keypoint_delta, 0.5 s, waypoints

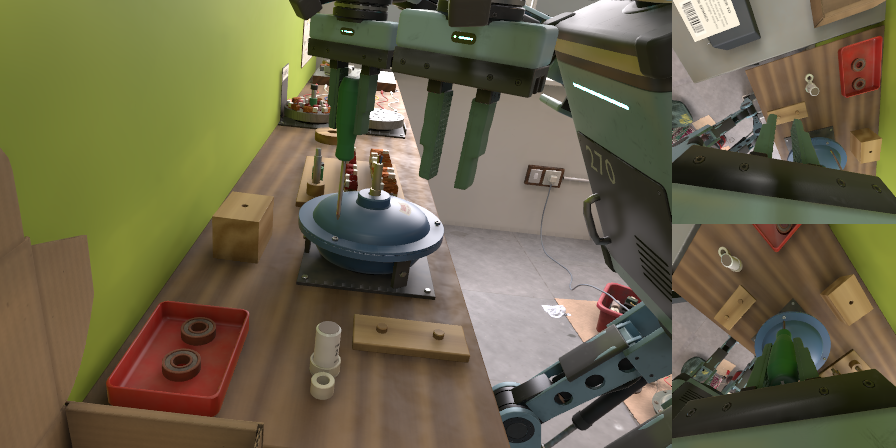R 30 148 636, 0 100 -1, -83 0 56, 27. L 108 129 416, -1 100 1, -84 -1 55, 22. Base. Camera 387, 4 42 91, 100 -9 0

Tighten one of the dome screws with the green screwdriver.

R497500501480501535523500464 L500500500
